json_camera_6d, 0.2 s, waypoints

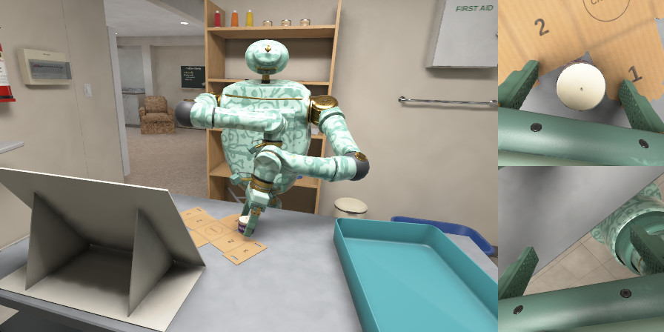R 73 60 950, -4 96 29, -73 -23 65, 109. L -9 176 833, -33 91 24, -12 -30 95, 95. Base. Camera 441, 3 -96 -29
{"right": {"position": [0.073, 0.060, 0.950], "rotation": [-0.686, 0.184, -0.704, -0.727, -0.226, 0.649], "gripper": 0.109}, "left": {"position": [-0.009, 0.176, 0.833], "rotation": [-0.935, -0.288, -0.206, -0.118, -0.296, 0.948], "gripper": 0.095}, "base": [0.000, 0.000, 0.000]}

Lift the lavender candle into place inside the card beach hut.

{"right": {"position": [0.073, 0.061, 0.950], "rotation": [-0.686, 0.183, -0.704, -0.727, -0.226, 0.649], "gripper": 0.109}, "left": {"position": [-0.009, 0.177, 0.834], "rotation": [-0.912, -0.261, -0.316, -0.238, -0.289, 0.927], "gripper": 0.095}, "base": [0.000, 0.000, -0.001]}
